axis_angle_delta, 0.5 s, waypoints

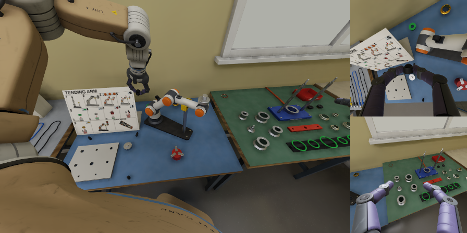R 530 -341 447, 85 15 -51, 17 -99 0, 66, tips 0 -42 146, 0 41 147. L 466 400 320, 18 37 -91, 24 -91 -33, 14, tips 0 14 146, 0 -17 146. Base. Head 24 47. Camera 92 31 664, 62 28 -73, 41 -91 0

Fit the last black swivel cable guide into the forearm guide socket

right position: 0.0 -0.1 0.0; rotation: 0.72 -0.07 0.69 0.1; gripper: 6.6; thumb: 0.0 -0.1 0.0; index: 0.0 0.0 0.0
left position: 6.9 -15.5 2.1; rotation: -0.66 -0.01 -0.75 22.1; gripper: 0.0; thumb: 0.0 -0.9 -0.4; index: 0.0 1.3 -0.5
base: 0.0 0.0 0.0
